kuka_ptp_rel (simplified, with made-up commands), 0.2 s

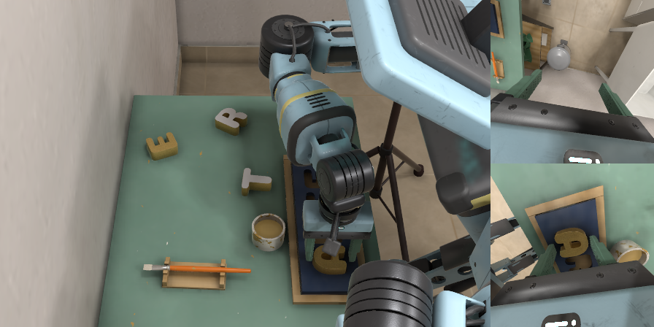R joints 126 2 -92 111 -88 88 21, 340 67 44, -1 -1 -100, 100 -3 -1, 65. L joints 35 123 19 94 125 -105 14, 395 477 330, 0 0 -100, 0 100 0, 110. Torso joints 300. Base. Camera 525 749 1016, -3 -68 -73, -100 2 2

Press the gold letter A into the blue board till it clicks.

R: PTP_REL {A1 0.55, A2 -0.09, A3 0.76, A4 0.22, A5 0.78, A6 0.51, A7 0.32}
